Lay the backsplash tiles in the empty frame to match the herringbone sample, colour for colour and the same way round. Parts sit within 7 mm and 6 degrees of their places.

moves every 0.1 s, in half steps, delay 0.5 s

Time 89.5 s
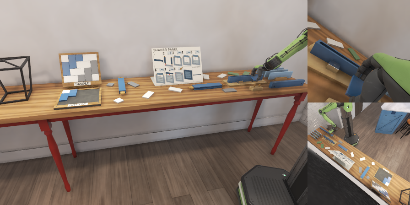C530 R697633587504597523493477597045t515515624i524575625m506576626r490543556e758550563

R413466552504498523500
R416462550502498521500
R427464544502498521500
R455476528502498514500
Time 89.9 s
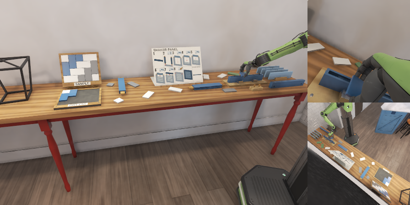C530 R677629598489596525495474596045t515515624i524575625m506576626r490543556e752558562

hold
R501496502
R503496500
hold
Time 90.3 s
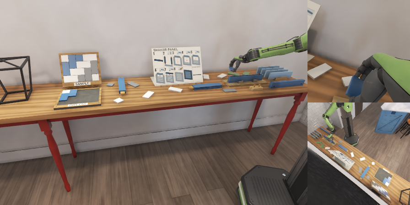C530 R659622609474593526498472596045t515515624i524575625m506576626r490543556e743565561

hold
B502500504
B509500517
B519501536
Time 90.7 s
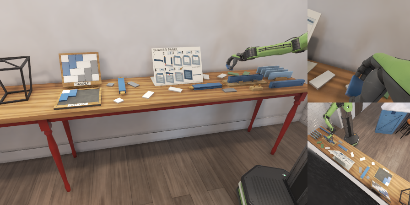C530 R657620610471592527499472596045t515515624i524575625m506576626r490543556e742565561

R490500498 B527501552
Rt502515498m499491497 B532502561
B534502564
R500498497 B532502561
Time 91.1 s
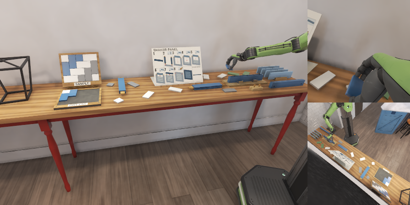C530 R654620609470592526497472596045t515515624i524575625m506576626r490543556e739565561

B527501551
R504498499 B519501537
B510500518
R508498504 B504500504
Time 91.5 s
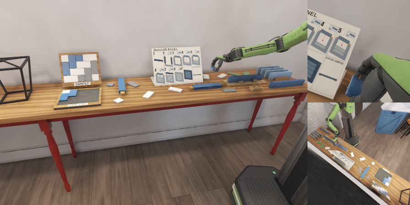C530 R612621594467592521480472594045t515515624i524575625m506575625r490543556e706565561

B506500499
Rt499515498m500493498 B512500499
B519500500
B526500500
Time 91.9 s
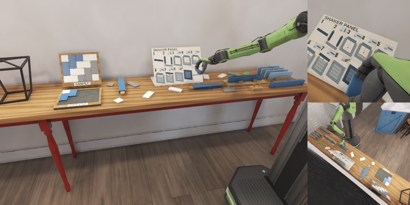C530 R587621579465592517470472591045t516515624i524575625m506575625r490543556e684565558

B532500500
B537500499
B542500499
B547500500
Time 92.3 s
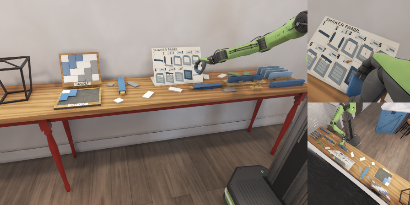C530 R584620580464592517470472591045t515515624i524575625m506575625r490543556e680565558

B552500500
B556500500
B560500499
B564500499
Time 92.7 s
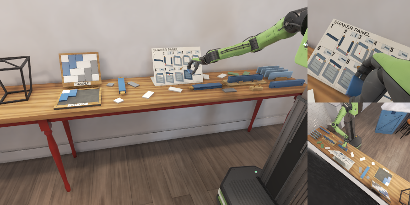C530 R569620578464592517470472591045t514515624i524575625m506575625r490543556e665565556

B567500499
B569500500
B571500500
R500500500 B573500500
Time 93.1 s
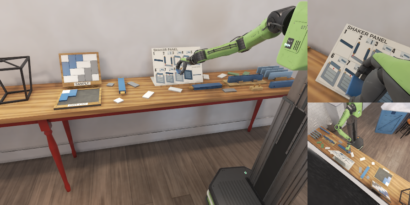C530 R545620575465592517470472591045t514515624i524575625m506575625r490543556e641565553

B574500499
B575500499
B575500499
B574500500
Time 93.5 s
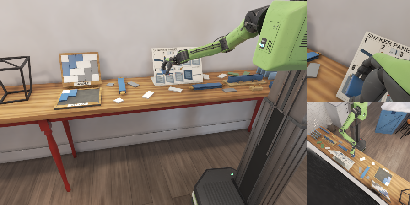C530 R516620571465592517470472591045t514515624i524575625m506575625r490543556e612565550

B572500500
Rt502515498m500492498 B571500500
B569500499
B567500499
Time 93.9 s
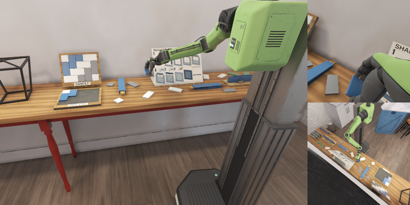C530 R484620568465592517470472591045t514515624i524575625m506575625r490543556e581565546

B564500499
B560500500
B556500500
B552500500
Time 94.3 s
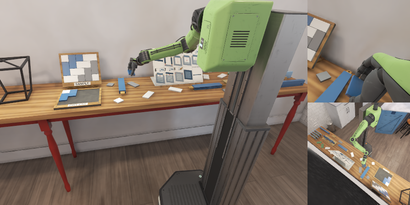C530 R454620564465592517470472591045t515515624i524575625m506575625r490543556e550565542

B548500500
B542500500
B537500499
B531500499
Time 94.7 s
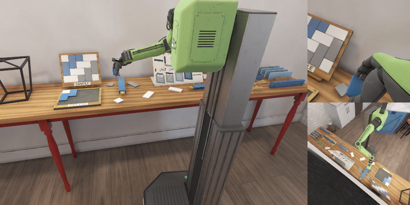C530 R428621561465592517471472591045t515515624i524575625m506575625r490543556e524565539

B525500500
B519500500
B513500500
B507500500
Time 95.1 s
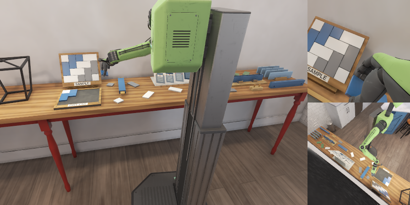C530 R409621559465592517471472591045t515515624i524575625m506575625r490543556e506565537

Rt500515498 B505500505
B510500519
R499498498 B517501536
B521501543
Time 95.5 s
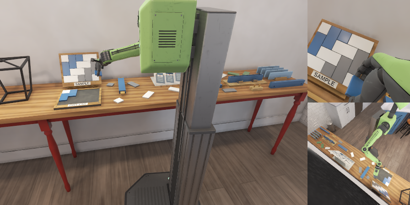C530 R401621558465592517471472591045t515515624i524575625m506575625r490543556e497565536

R490502495 B518501535
B510500517
R510496502
hold
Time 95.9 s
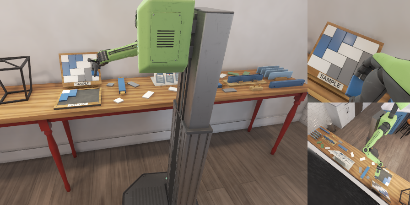C530 R391620551463592515466472590045t515515624i524575625m506575625r490543556e487565534

hold
R496502498
hold
hold
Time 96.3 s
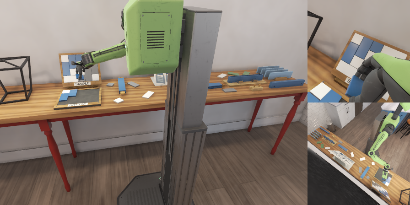C530 R376621541463592513460472587045t515515624i524575625m506575625r490543556e475565530

hold
R497522503496512493500
R487548500493522485500
R480560496489524478500
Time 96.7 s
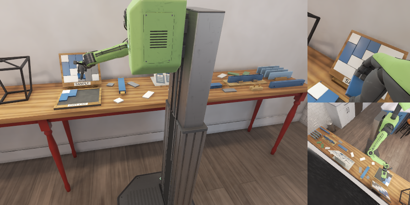C530 R377621541463592513460472587045t515515624i524575625m506575625r490543556e475565531

R480558498489522475500
R484558500488518473500
R487556500488512473500
R487554500488508473500
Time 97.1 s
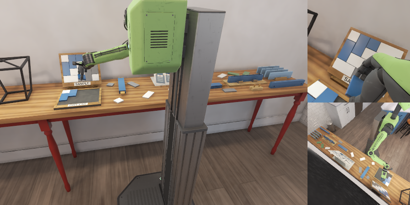C530 R377626542469594513466476591045t515515624i524575625m506575625r490543556e472573525

R486546499489504475500
R492526499491502484500
hold
R503498500
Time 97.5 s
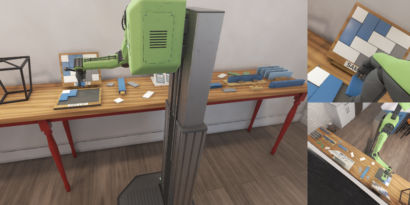C530 R373639541490599507475490596045t515515624i524575625m506575625r490543556e459582511

R503498500
hold
hold
R498510501498500501500
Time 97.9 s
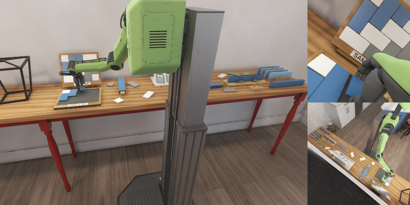C530 R372645541502600501477499597045t515515624i524575625m506575625r490543556e449582504

R498520501
R500520500496500501500
R497512500
R494508500
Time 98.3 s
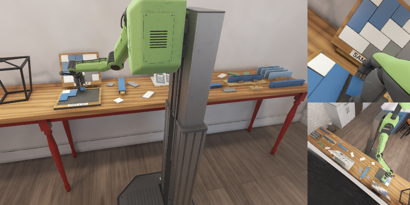C530 R372645541502600502477499597045t515515624i524575625m506575625r490543556e450582504

R496504498498500501500
hold
R499500498
hold
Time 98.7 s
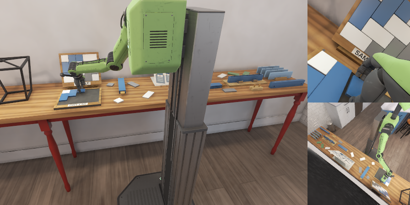C530 R372649541501600500477501597045t515515624i524575625m506575625r490543556e448582503

hold
R500500500t500511499i499495500m500494499
R500502500t500504500i500498500m500498500
R500500500503496503500t500499500i500501500m500501500
R500498497504490507500t500498500i500503500m500502500
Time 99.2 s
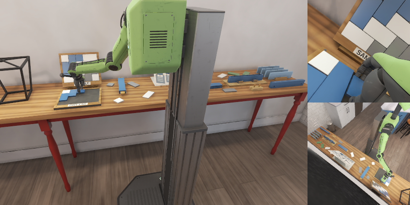C530 R371650541501600499477501597045t515515624i524575625m506575625r490543556e447582503

R502496499506484510500t500497500i500504500m500503500
R502496499506482513500t500496500i500504500m500504500
R500496497506482513500t500498500i500504500m500504500r500499502
R500496497506480513500m500503500r500499505
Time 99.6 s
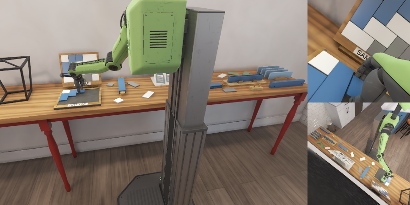C530 R371650541500600499476501597048t515513624i524576626m506576625r490543556e448582503

R500498497506480513500t500501500r500499505
R500498497503480513500r500499506
R499498496503480513500r500499505
R500498497503480510500r500499504
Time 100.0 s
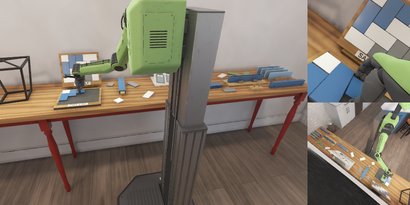C530 R371649541491600503464494593056t515510624i524581626m506581625r490542556e456584507

R500498506502490506500
R498498513500500503500
R497500515498504501500
R497500515500504500500
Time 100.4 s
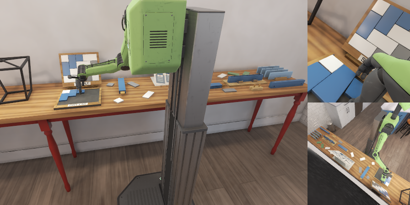C530 R370649540481598504451487586056t515511624i524582626m506582625r490541564e463584511

R499500511500504500500
R501498504500504500500
R503490500499514496500
R504482502496524493500t500501500
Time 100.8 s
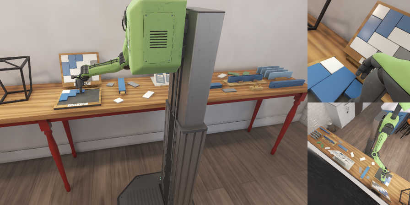C530 R370648542478597504449485585056t515511624i524582626m506582625r490540566e464583512

R506480498495530491500
R507480496497530490500
R506486498498520494500
hold
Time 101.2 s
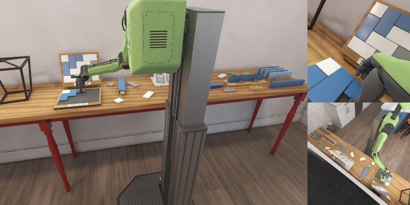C530 R370648544479598505454486587056t515511624i524582626m506582625r490540566e463583512

hold
hold
R501470502506492508500t500496500i500505500m500504500
R503442500513482518500
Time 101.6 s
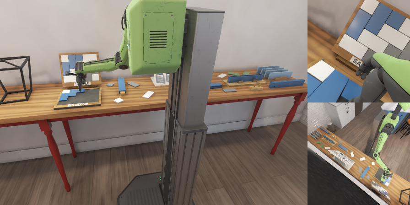C530 R371644544486599506471490595056t515511624i524582626m506582625r490540566e459582510

R506430500514476522500i500503500
R506432498514474520500
R503434497513472515500m500501500
R502442496512472514500
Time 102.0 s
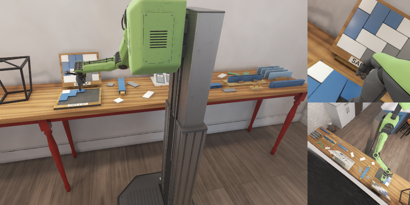C530 R371642544484598507469488594058t515510624i524583626m506583625r490540566e460582512

R502466496506482508500
R500488497
hold
R499500498500500500500
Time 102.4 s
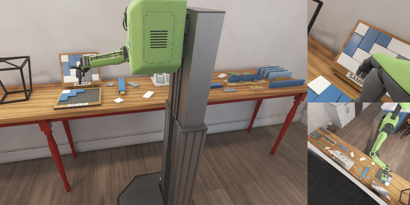C530 R372627544468594512455474585064t515507624i524586626m506586625r490540566e471572525

R500502500
B494500500
B484500499
B472500499
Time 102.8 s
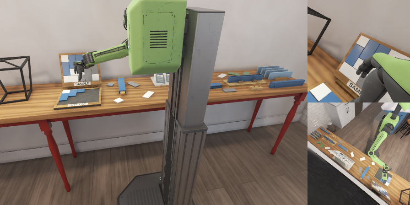C530 R372622543464592512449470581064t515507624i524586626m506586625r490540566e474567529

B461500498
B451500497
B443500497
B438500497
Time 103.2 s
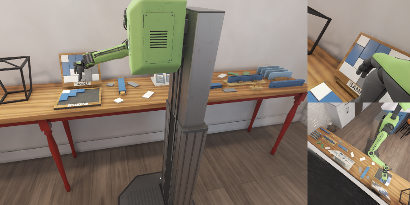C530 R374623544464593512449470580064t515507624i524586626m506586625r490540566e476567530

B435500498
B433501498
B434501499
B437500500
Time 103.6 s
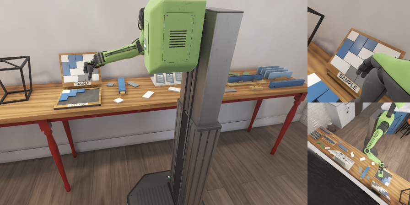C530 R394622549464593512449470581064t515507624i524586626m506586625r490540566e496567534

B442500502
B449500500
B458500499
B468500499
